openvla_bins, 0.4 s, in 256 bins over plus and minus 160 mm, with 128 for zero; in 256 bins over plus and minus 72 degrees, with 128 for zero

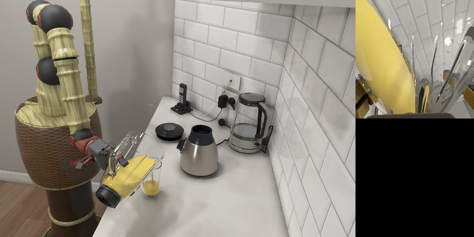R -145 182 911, 72 40 -57, -11 -74 -66, 122. Camera 763, 4 -89 -45

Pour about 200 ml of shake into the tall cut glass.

128 127 128 127 128 128 216
